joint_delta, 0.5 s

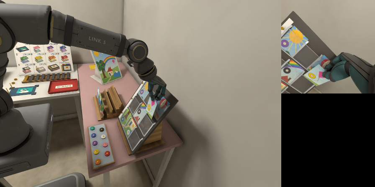R joints 34 25 31 83 -20 41 8, 590 -91 304, -4 -4 -100, 99 -13 -4, 0, tips 12 34 104, 17 42 105, 4 44 105. Torso joints 579. Base. Camera 333 -450 611, 39 73 -56, 91 -40 11

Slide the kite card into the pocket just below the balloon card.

R500506497495497495497500t501510496i499494497m500496498
